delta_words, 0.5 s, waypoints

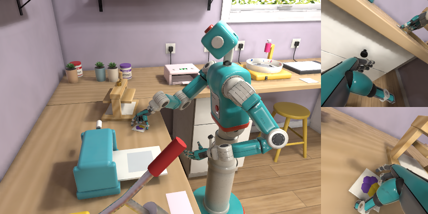R -97 552 882, -17 90 -39, -92 0 40, 47, tips 11 -7 79, 10 69 80, 4 29 47, -6 26 41, -14 27 36. L 146 633 833, -38 19 90, 83 -36 43, 63, tips 10 8 81, 14 -69 82, 3 -70 83, -8 -70 80, -19 -69 68. Camera 1360, 0 45 89, 100 0 0

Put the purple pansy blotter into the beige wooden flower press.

R right 6 up 1 away 13 tipnear 8 tipleft 4 open 1t500500500i500500500m500500501r500501503l500499503 L right 0 tipaway 0
